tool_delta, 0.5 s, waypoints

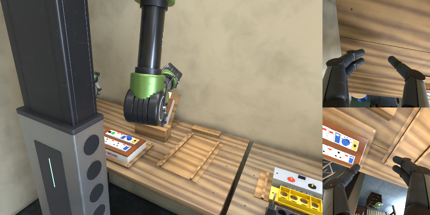R -23 496 927, 0 100 0, 100 0 0, 75, tips 0 -47 146, 12 45 147, -12 45 147. L -416 552 1383, 0 100 0, 91 0 -41, 54, tips 0 36 146, 12 -34 147, -12 -35 147. Base. Camera 676, 1 41 91, 100 -3 0

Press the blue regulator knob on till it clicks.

done
